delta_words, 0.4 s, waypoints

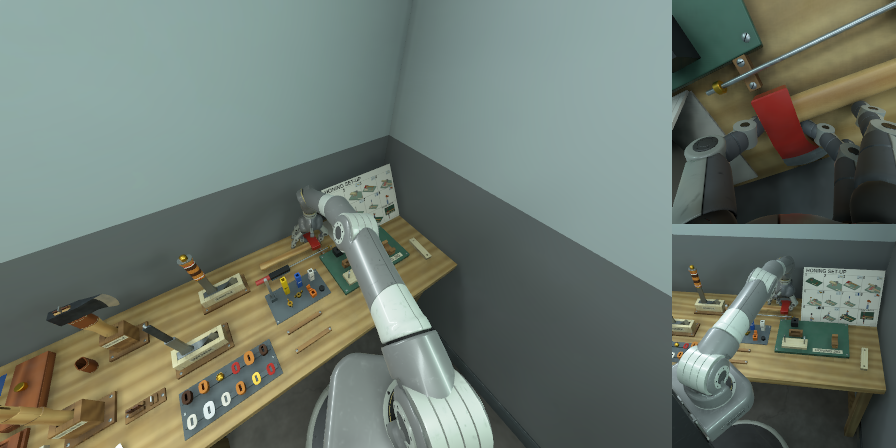R -120 884 716, -2 100 -1, -99 -2 -11, 44, tips 0 -36 175, 30 96 175, 0 32 178, -30 95 176. Base. Camera 916, 0 73 68, 100 0 0

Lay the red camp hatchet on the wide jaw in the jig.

R right 67 up 88 near 86 cw 28 close 17t500522493i500498501m500467488r500500500 B500500500
